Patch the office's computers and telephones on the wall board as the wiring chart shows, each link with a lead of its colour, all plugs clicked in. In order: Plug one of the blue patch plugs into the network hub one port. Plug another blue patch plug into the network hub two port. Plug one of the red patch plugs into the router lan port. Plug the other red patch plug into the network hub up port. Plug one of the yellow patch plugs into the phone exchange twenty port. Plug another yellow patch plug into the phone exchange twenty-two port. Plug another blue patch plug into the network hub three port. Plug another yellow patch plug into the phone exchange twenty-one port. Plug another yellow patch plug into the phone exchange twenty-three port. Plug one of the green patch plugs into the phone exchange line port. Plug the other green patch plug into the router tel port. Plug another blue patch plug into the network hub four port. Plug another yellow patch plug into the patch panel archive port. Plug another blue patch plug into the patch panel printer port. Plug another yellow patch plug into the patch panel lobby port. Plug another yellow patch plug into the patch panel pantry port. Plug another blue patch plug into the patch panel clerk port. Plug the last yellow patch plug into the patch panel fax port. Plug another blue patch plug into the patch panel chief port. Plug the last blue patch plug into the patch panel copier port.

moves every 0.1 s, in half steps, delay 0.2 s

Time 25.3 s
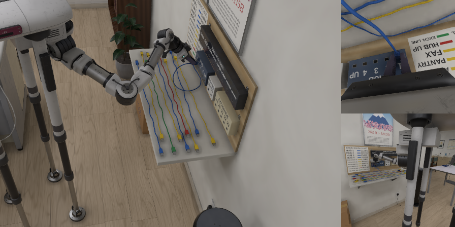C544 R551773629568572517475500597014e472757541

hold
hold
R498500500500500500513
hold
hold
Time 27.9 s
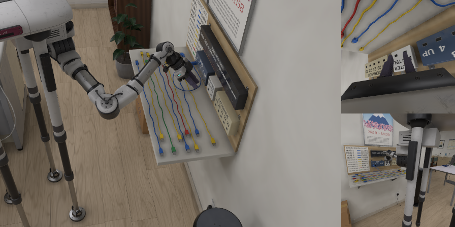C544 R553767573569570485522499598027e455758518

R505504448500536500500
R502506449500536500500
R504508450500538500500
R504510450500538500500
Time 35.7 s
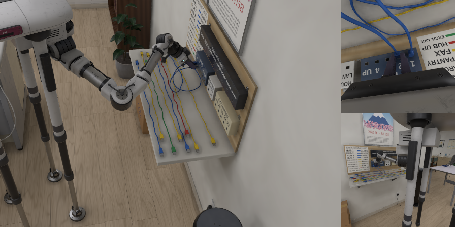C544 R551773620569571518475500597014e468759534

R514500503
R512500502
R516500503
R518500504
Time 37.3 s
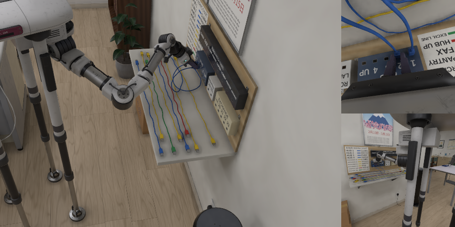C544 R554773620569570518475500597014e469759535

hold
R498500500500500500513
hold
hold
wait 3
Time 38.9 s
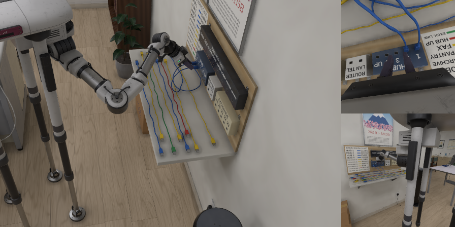C544 R546766609569570518475500597027e464758528

R497502397500512500500e448510457
R496502409500522500500e461508470
R498502420500534500500e477504483
R499504426500538502500e487500491
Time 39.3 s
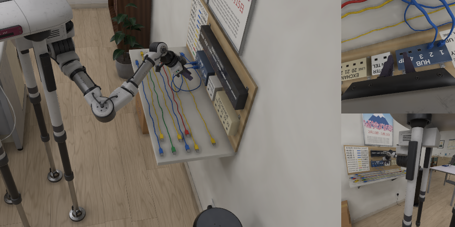C544 R545767587570570514481500598027e451760516

R498504432500538502500e491500494
R497504434500540500500e495502497
R496504438500540500500e498498498
R496506440500538500500e500500500
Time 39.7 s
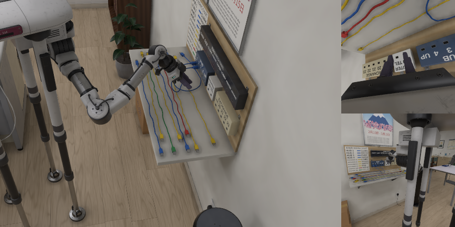C544 R545767571570571494508500600027e447761513

R496506440500538500500e502498500
R496508442500538502500e504498501
R494508442500538502500e505498503
R494510442500538500500e504498503
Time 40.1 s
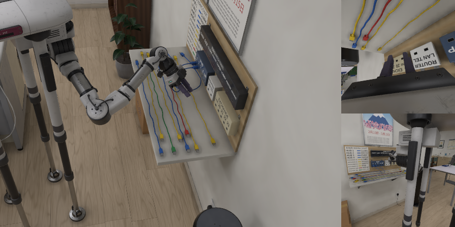C544 R544768558566571474537500593027e447761512

R493514443500538500500
R495518446500540500500
R495522446500540500500
R494528448500538500500
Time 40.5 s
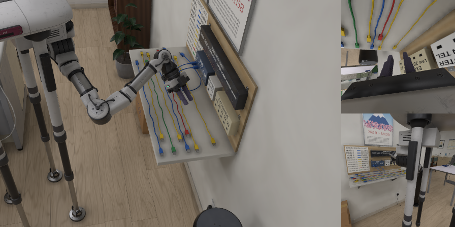C544 R543771546556571457561500579027e447761513

R494536450500538500500
R495548456500538502500e508512512
R495554462500536502500e507514514
R499552473498528500500e505518515
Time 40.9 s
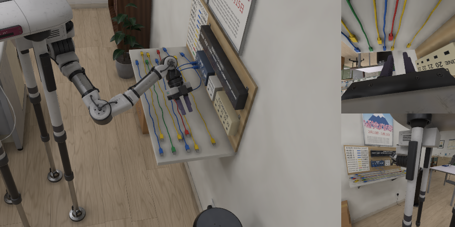C544 R541778534541571443582500558027e448764515

R499546484500518500500e502518513
R500528492500510500500
R501510496
hold
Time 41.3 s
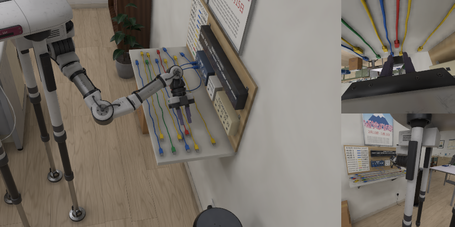C544 R541788529529571436591500542027e450767518

hold
R503508495500498500500
R509518487
R511528486
R508532489
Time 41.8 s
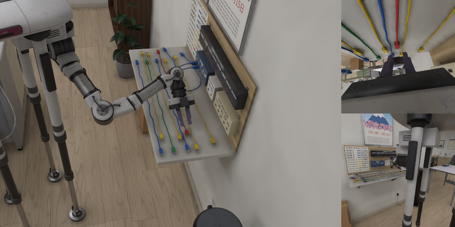C544 R542789529529571436591500542027e450768518

R505528495
R502520498
R500512500
hold
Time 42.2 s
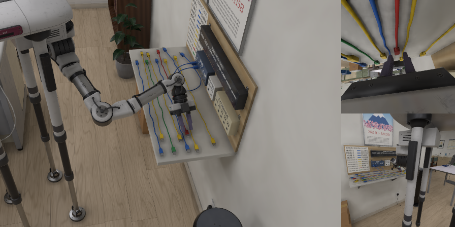C544 R543796526529571436591500542027e449771519

hold
R500500500500500500473
hold
hold
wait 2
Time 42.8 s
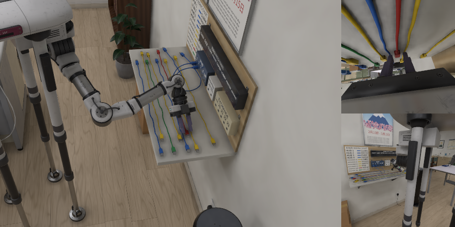C544 R543797526529571436591500542027e448771519

hold
hold
hold
R496482501500496500500e498488489
R493462503500492500500
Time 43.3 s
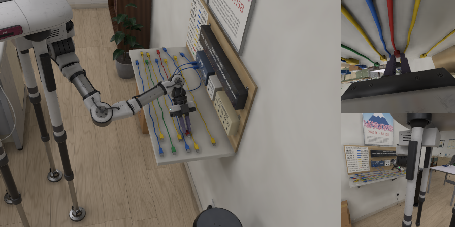C544 R543797526529571436591500542013e448771519

R494452509500480500500
R496452518500470500500
R503458527500464500500
R507466534500462500500e484484480
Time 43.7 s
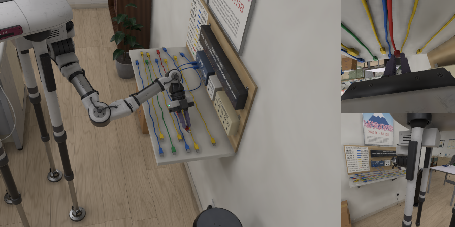C544 R542789528536571439586500552013e447769516

R510476541500462500500e485486483
R512484541500464498500e486492487
R514488544500464498500
R512486541500462500500
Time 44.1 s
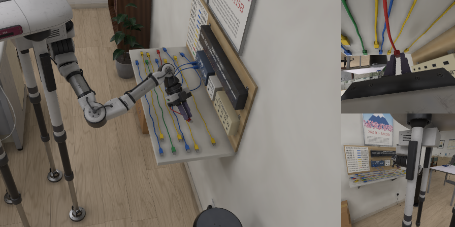C544 R544783536551571452568500573013e443766512

R510486541500462500500
R512486541500464500500
R512488543500464500500e494492491
R510488543500462500500e492490490
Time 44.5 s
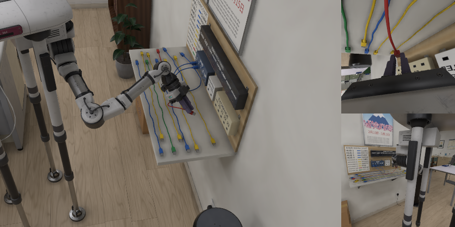C544 R546780545563571468546500589013e441765510

R510486543500462500500e492492490
R509486545500462498500e493492493
R511488545500464498500
R511486547500464500500
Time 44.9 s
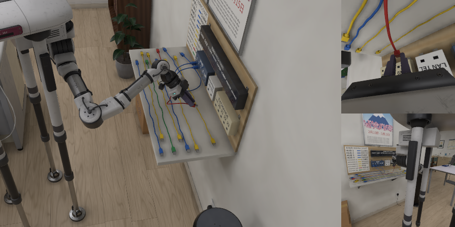C544 R548777554569571486519500598013e440763509

R515486548500462500500
R519488549500462500500
R524490552502466500500e523482507
R528488553502472500500
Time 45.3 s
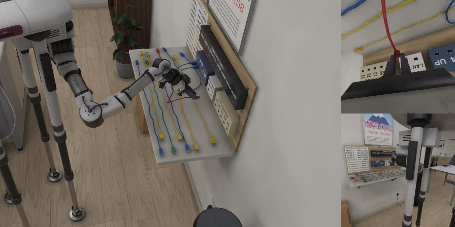C544 R551774564571570506492500600013e440762508

R530490543500482500500
R526494532
R515498517
hold
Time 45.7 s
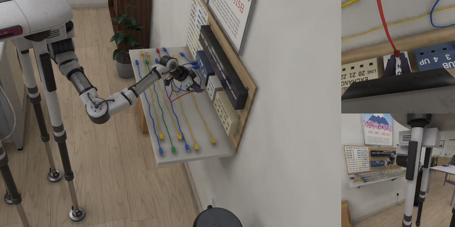C544 R557772574568571518474500597013e447758511

hold
hold
R500500500
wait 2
R504500499
R511502498
R512502500
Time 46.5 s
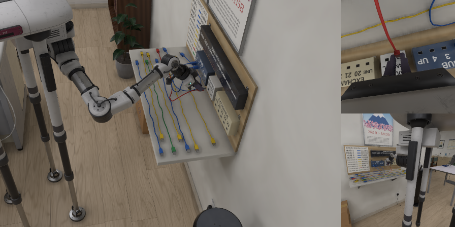C544 R558772576568571518475500597013e449758512

R510500502
R510498502500502500500
R510500502
R510500502
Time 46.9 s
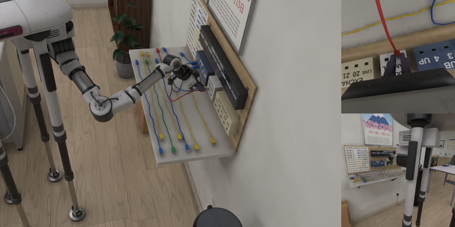C544 R560772576568571518475500597013e450757513

R510500502
R512500502
R514500503
R514500503
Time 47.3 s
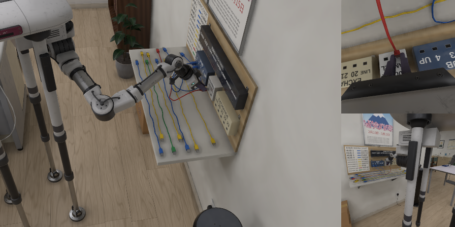C544 R562772576568571518475500597013e452757514

R516500503
R518500504
R520500504
Re504492501
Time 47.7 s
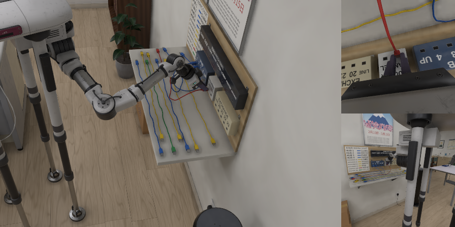C544 R563772577567572517475500597014e453756515

hold
R510500502
R504500501
R502500500
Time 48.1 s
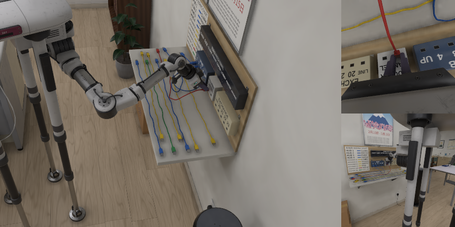C544 R564772577567572517475500597013e454755516

R498500500
hold
hold
R498500500500500500513
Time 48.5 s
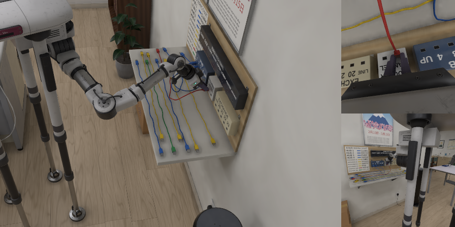C544 R564772577568571517475500597013e453755515

hold
hold
hold
hold
R500500500
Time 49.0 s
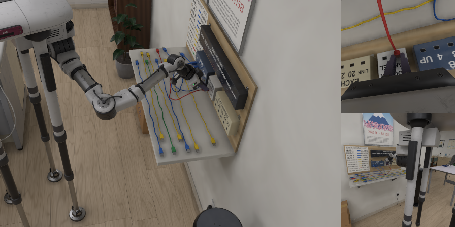C544 R564772577568571517475500597020e453756515

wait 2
R486486499
R471474502
R455468521
R446474546500496500500
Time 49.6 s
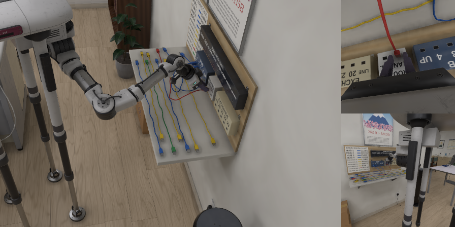C544 R563771577568571517475500597026e452755515

R446486575500486500500e504494501
R451496592500474500500
R456500597500466500500
R458502594500462500500
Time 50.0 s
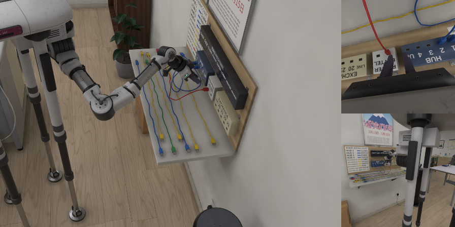C544 R552766586568571520471500596026e451755513

R460502588500462500500e514502513
R462502584500462500500e516498513
R463500580500462500500e517500516
R464502578500462500500e520500520
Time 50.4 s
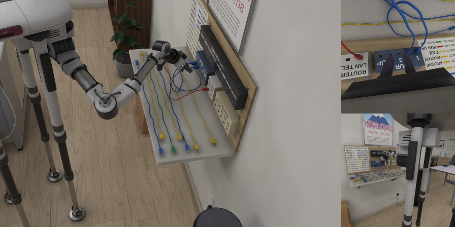C544 R543766606560570537447500585026e454756516

R464502576500462500500e520502520
R464502574500462500500e523500525
R463502572500462502500e525500528
R462502574500462502500e527500530
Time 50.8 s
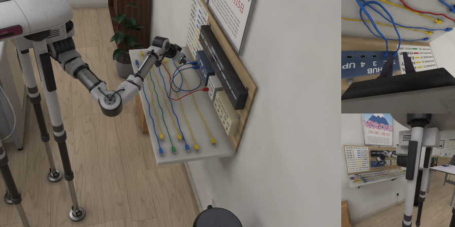C544 R534766623548570553425501567026e459755521

R465504572502462500500e526500532
R465504572502464500500
R463504572500464500500
R461506572500462500500
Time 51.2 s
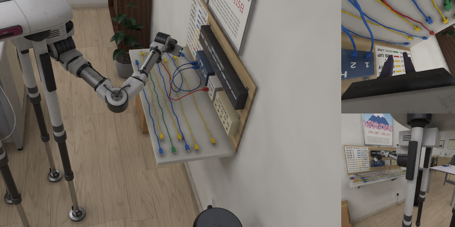C544 R526767639530571564410500543026e465755527

R461508572500462500500e529502547
R460508574500462500500e530498551
R460512577500464500500e529500557
R459518579502464500500e528506565
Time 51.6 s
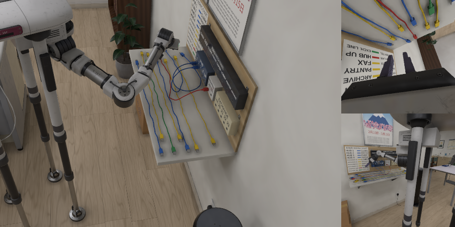C544 R518768654511571570401500516026e471756537

R459528579502462500500e525510568
R460538577500464500500e520514570
R466554568500474500500e512520560
R475566554500484498500
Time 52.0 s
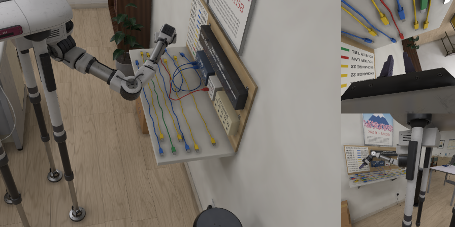C544 R509773671491570570401500488026e477757551

R487562536500492498500
R494548519
R496526507
R500508502
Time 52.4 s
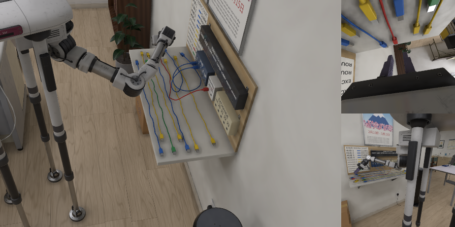C544 R503785683482571568403500474026e478762561

hold
hold
R500510508500500502500
R501522516
R500532518
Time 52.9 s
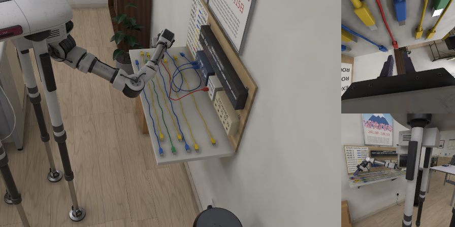C544 R502789684482571568403500474026e478764562

R501536516e498510512
R500532510
R499524504
R500512500
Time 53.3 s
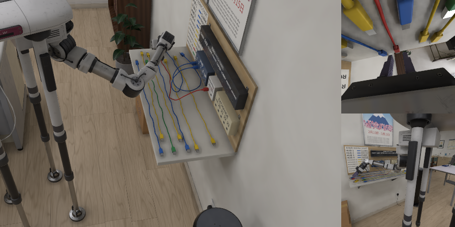C544 R502795688481571568403500474026e477766565

hold
hold
R500500500500500500473
hold
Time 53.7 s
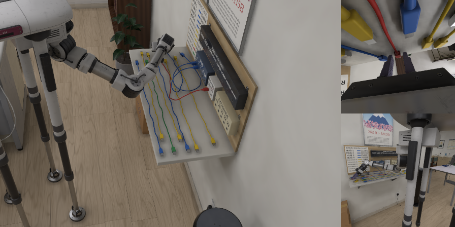C544 R502798688481571568403500474026e477768565

hold
hold
hold
hold
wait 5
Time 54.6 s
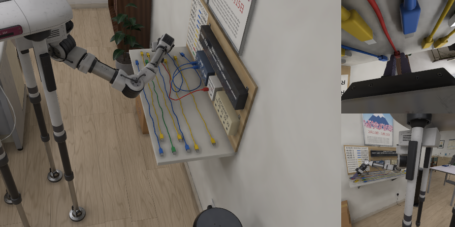C544 R502798688481571568403500474014e477768565

hold
R496480497
R493458493500502500500
R496436481500510500500e508470473
R504422468500520500500
R516422454500530500500
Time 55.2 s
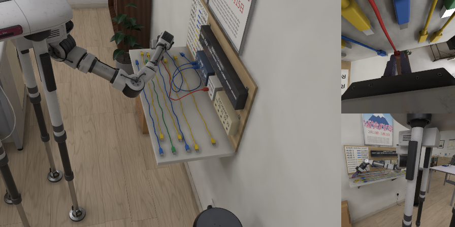C544 R502792687482571569403500476014e477766565

R524432442500536500500
R530446433500538500500
R533458429500538502500e484478438
R535470430500538502500e481480441
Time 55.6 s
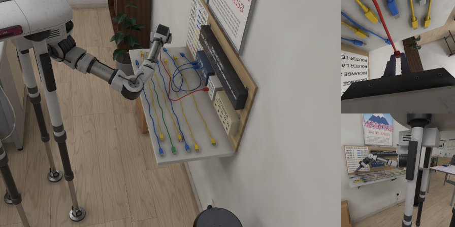C544 R506776676499570571400500499014e477759554

R537478428500538500500e478488447
R537484428500538500500e474494446
R535488428500538500500
R535490428498538500500
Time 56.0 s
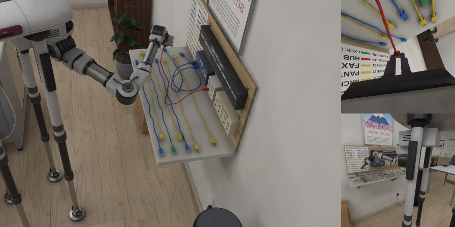C544 R514770661519570568404500527014e473756541

R535492428500540500500
R535496428500540500500
R535498428500538500500e476496467
R534498425498538500500e478492467
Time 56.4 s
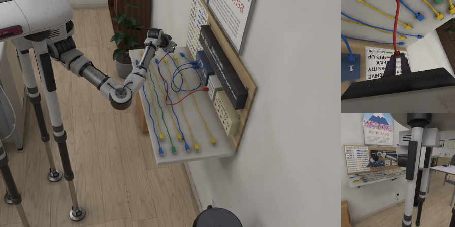C544 R521768645538570560416499554014e467756531

R534498421498538500500e477496471
R537500420500538500500e477502475
R537502420500540500500e478502477
R536504415500540500500e478502477
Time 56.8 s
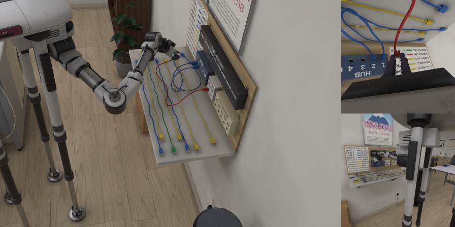C544 R529767629554571546435500576014e462755524

R536506412500538500500e478502479
R544508407500538500500e479504481
R549512408500536500500e482506486
R557516420500526500500e488504489
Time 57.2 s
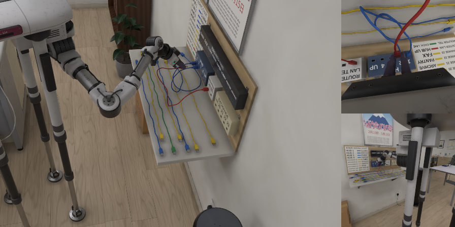C544 R538768610565571529459499591014e457756519

R560520437500514500500e493502494
R554516458
R542512476
R522506490
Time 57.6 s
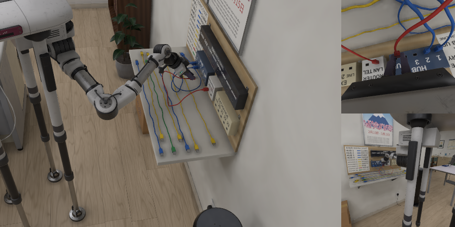C544 R550772594568571518475499597014e454757517

hold
hold
hold
hold
R502498502
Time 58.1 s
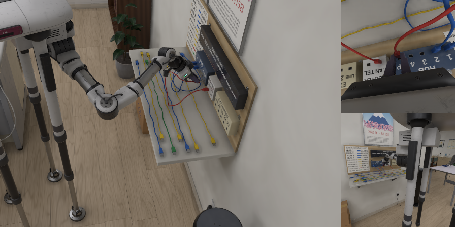C544 R554773592568571518475500597014e455757517

R507498504498502500500
R509498504
R509498504
R510498502
R510500502
